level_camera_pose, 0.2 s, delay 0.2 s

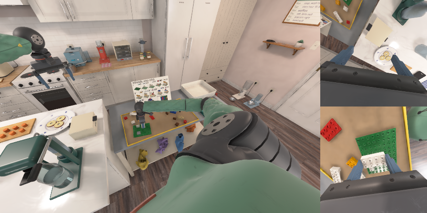R -152 775 590, 0 100 0, 23 0 -97, 62. L -561 317 534, 0 100 0, -71 0 -70, 110. Camera 850, 0 69 73, 100 -1 0
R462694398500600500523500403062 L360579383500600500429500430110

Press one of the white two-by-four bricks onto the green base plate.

R458697396499600500524501403053
